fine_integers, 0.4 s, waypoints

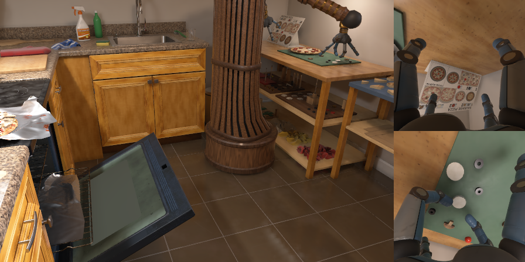R 601 -430 845, 0 0 -100, 66 76 0, 47, tips 0 -33 163, 146 0 158, 0 34 163, -146 0 157. L 687 301 946, 58 10 -81, -68 60 -41, 195, tips 0 110 179, 110 0 179, 0 -110 179, -110 0 179. Base. Camera -1848 -1466 1353, 61 66 -43, 74 -68 0
60117,-42988,84535,-10973,-29396,-54,4746,0,-3336,16327,14565,16,15779,17,3371,16285,-14610,-10,15743,68666,30120,94633,-11652,22467,-2463,19540,0,10977,17883,10970,2,17886,3,-10974,17884,-10981,3,17881,0,0,0

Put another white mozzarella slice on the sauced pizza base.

60227,-42958,82173,-10817,-29455,-1,4761,0,-3341,16325,14572,17,15772,17,3421,16282,-14456,-11,15857,68644,30203,94623,-11702,22453,-2469,19540,0,10977,17883,10970,2,17886,3,-10974,17884,-10981,3,17881,1,7,5
